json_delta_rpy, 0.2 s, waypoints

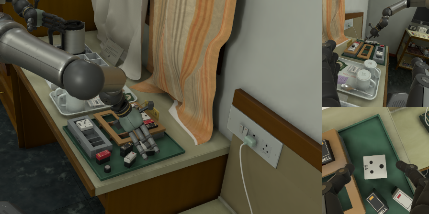R 440 -519 70, 45 -34 -82, -61 -79 -1, 74, tips 0 -47 145, 23 103 129, 0 44 146, -23 103 129. L 511 106 284, -19 -98 -7, -98 18 10, 126, tips 0 76 145, 23 -74 147, 0 -74 147, -23 -74 147. Camera -506 -1253 927, 69 50 -52, 62 -78 8

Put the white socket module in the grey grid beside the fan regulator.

{"right": {"position": {"x": 0.0, "y": -0.7, "z": -1.7}, "rotation": {"roll": -0.5, "pitch": 0.0, "yaw": 0.5}, "grip": 0.59, "thumb": {"thumb_x": 0.0, "thumb_y": 0.0, "thumb_z": -0.1}, "index": {"index_x": 0.0, "index_y": -0.5, "index_z": 0.2}, "middle": {"middle_x": 0.0, "middle_y": 0.3, "middle_z": 0.0}, "ring": {"ring_x": 0.0, "ring_y": -0.5, "ring_z": 0.2}}, "left": {"position": {"x": -0.2, "y": 0.2, "z": 0.0}, "rotation": {"roll": -0.1, "pitch": -0.1, "yaw": 0.0}}}
